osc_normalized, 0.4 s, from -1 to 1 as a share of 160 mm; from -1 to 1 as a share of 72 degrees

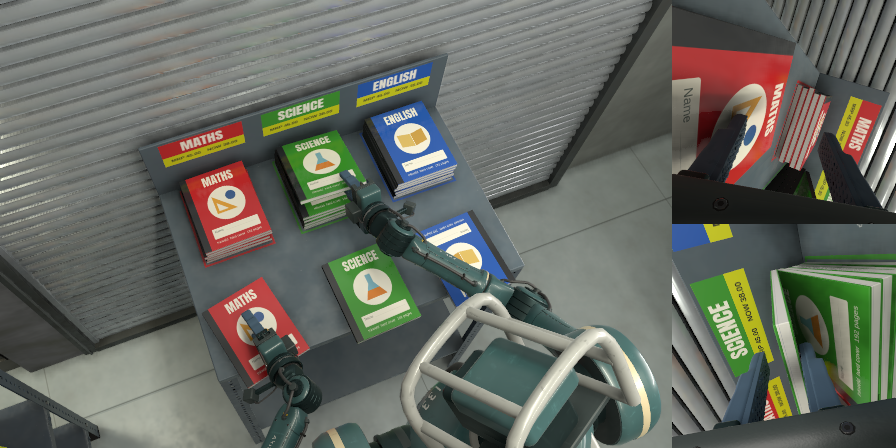R 662 -33 1009, 93 12 -35, -35 1 -94, 28. L 445 265 936, 90 21 -38, 37 9 93, 64. Base. Camera -15 287 2302, 41 -18 -90, -37 -93 2

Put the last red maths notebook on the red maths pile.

[-0.030, -0.001, -0.082, -0.001, 0.087, 0.000, 0.15, -0.139, 0.000, 0.078, 0.003, -0.025, -0.001, -0.03, 0.000, 0.000, 0.000]
